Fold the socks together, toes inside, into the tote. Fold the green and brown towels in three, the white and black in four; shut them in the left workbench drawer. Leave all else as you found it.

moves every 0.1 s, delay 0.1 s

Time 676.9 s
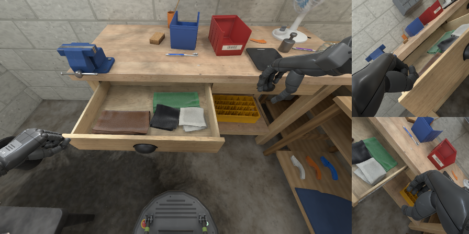C554 R568566320500600500469500595035t515522624i521572625m504572625r488572621l472575609e634537246 L408601295524585548462553424000t535435602i521458563m505460564r490462559l478463554e372516206 E500546

L519535489507495497500
L527533498506494497500
L534532502505493498500
L539528505505492498500
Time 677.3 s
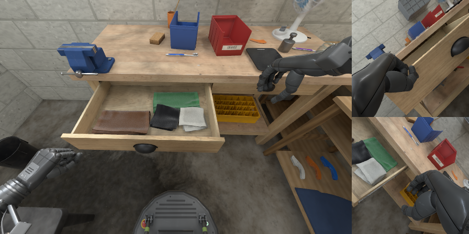C554 R568566320500600500469500595035t515522624i521572625m504572625r488572621l472575609e634537246 L415614290525578557468562429000t535435602i521458563m505460564r490462559l478463554e366530209 E500546

L540523507505491498500
L538518512506490499500
L537515517506489499500
L532510519504490499500
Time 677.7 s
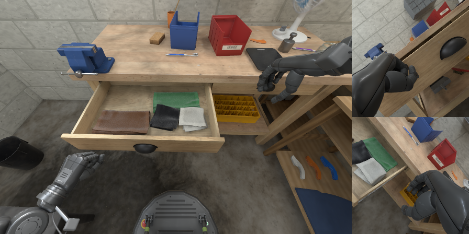C554 R568566320500600500469500595035t515522624i521572625m504572625r488572621l472575609e634537246 L429624292521573565479568430000t535435602i521458563m505460564r490462559l478463554e362550225 E500546

L524505516503492500500
L514501510
L506500504501498500500
hold
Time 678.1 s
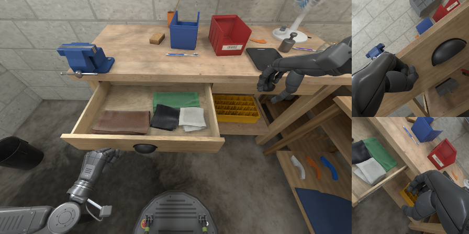C554 R568566319500600500469500595035t515522624i521572625m504572625r488572621l472575609e634537246 L439627298514570570486572432000t535435602i521458563m505460564r490462559l478463554e364566240 E500546

hold
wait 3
L500500501
L500500502
hold
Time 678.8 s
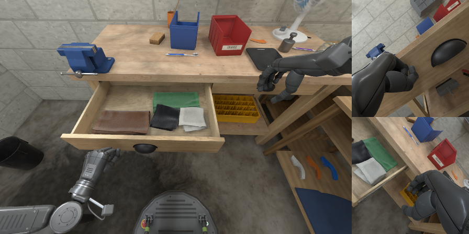C554 R568566320500600500469500595035t515522624i521572625m504572625r488572621l472575609e634537246 L439627299513570571487572432000t535435602i521458563m505460564r490462559l478463554e364567240 E500546

hold
hold
L500499503
L500499505501500500500
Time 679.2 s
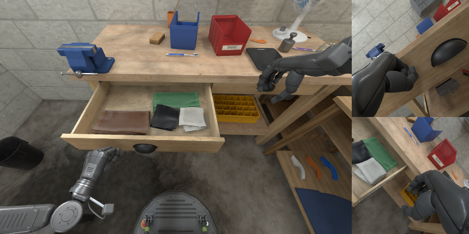C554 R568566320500600500469500595035t515522624i521572625m504572625r488572621l472575609e634537246 L439627299514569571487572432000t535435602i521458563m505460564r490462559l478463554e365567240 E500546

L500499508
L500500508
L500500508
L500500507501500500500
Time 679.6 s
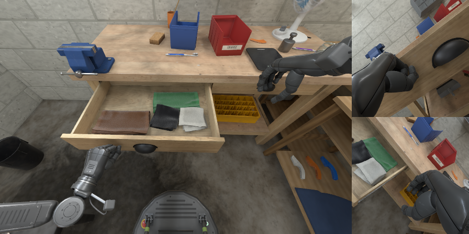C554 R568566320500600500469500595035t515522624i521572625m504572625r488572621l472575609e634537246 L439627302514569571487573432000t535435602i521458563m505460564r490462559l478463554e365567241 E500546

L501499508
L501499508
L500499509
L500500512501499500500
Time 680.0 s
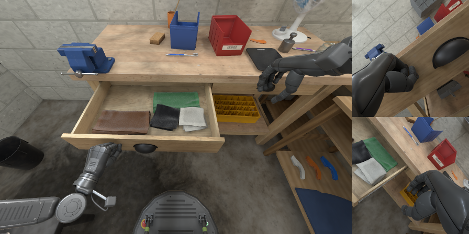C554 R568566320500600500469500595035t515522624i521572625m504572625r488572621l472575609e634537247 L439627304514568572487573433000t535436601i521458563m505460564r490462559l478463554e365568243 E500546

L500500516
L500500519501499500500t499497501
L500500523501499500500t499497501
L500500524
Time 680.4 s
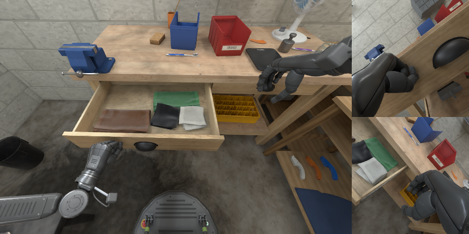C553 R568566320500600500469500595035t515522624i521572625m504572625r488572621l472575609e634537247 L439627308515567573487574435000t535436600i521458563m505460564r490462559l478463554e366569244 E500546

L500500526501498500500t498497502
L500500527t498496502
L500500529501497500500
L500499531501497499500
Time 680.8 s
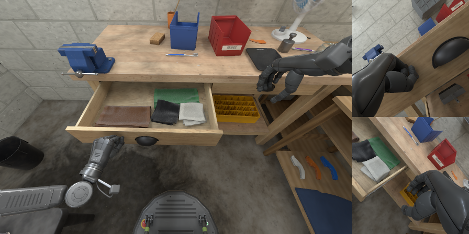C553 R568566320500600500469500595035t515522624i521572625m504572625r488572621l472575609e634537247 L440627314515565574487576436000t535435600i521458563m505460564r490462559l478463554e366570247 E500546

L500500532501498499500t498497503
L500500532501498500500
L499500532501498500500
L499500532501497500500t498498503
